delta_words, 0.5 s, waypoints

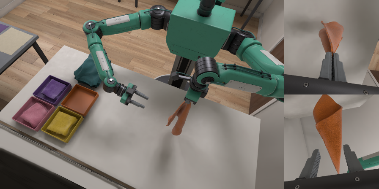R 45 818 427, 90 26 -35, 37 0 93, 47. L 229 646 349, 0 100 0, 45 0 89, 2. Base. Camera 1049, 3 86 50, 100 -4 0

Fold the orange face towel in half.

R right 15 down 8 near 8 ccw 5 tipleft 1 L right 0 cw 15 open 1 B500500500
